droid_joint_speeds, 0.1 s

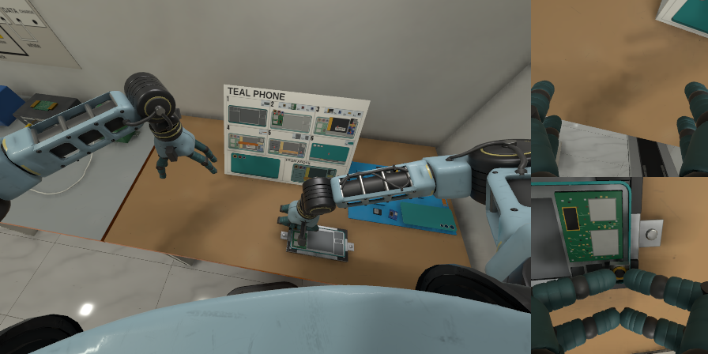R joints 66 46 -111 118 49 -61 13, 333 -127 19, 9 9 -99, 29 95 11, 5, tips 19 -10 110, 19 11 110, -19 7 108, -19 -7 108. L joints 70 44 -77 104 -104 93 -31, 461 160 189, 0 0 -100, 0 -100 0, 112, tips 19 66 131, 19 -66 131, -19 -66 131, -19 66 131. Torso joints 781. Base. Camera 121 -8 665, 51 -6 -86, -11 -99 0

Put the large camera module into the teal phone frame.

[-0.01, 0.10, -0.02, 0.00, 0.00, 0.15, -0.12, 1.00, 0.000, 0.000, 0.000, 0.000, 0.000, 0.000, 0.000, 0.000, 0.000, 0.000, 0.000, 0.000, 0.00, 0.00, 0.00, 0.00, 0.00, 0.00, 0.00, 0.00, 0.000, 0.000, 0.000, 0.000, 0.000, 0.000, 0.000, 0.000, 0.000, 0.000, 0.000, 0.000, 0.000, 0.000, 0.000, 0.00]
